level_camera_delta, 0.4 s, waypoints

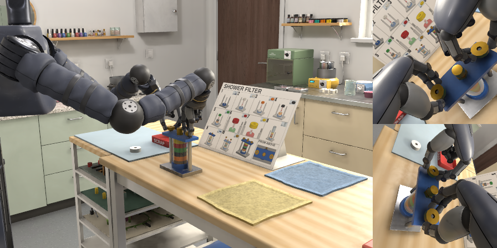R 4 365 1431, 0 100 0, -30 0 95, 23, tips 18 27 124, 24 65 124, 5 65 124, -9 40 58, -22 42 52. L -63 365 1519, 0 100 -1, -92 0 -39, 24, tips 13 -27 124, 24 -67 125, 6 -66 125, -9 -40 58, -22 -40 53. Base. Camera 1370, 0 23 97, 100 2 0

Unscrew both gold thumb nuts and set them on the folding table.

R500501501500592500503t498499500i500502500m500502500r500500500l500500500 L500501501501593500502t501500500i500499500m500497500r500500500l500500500 B500500500
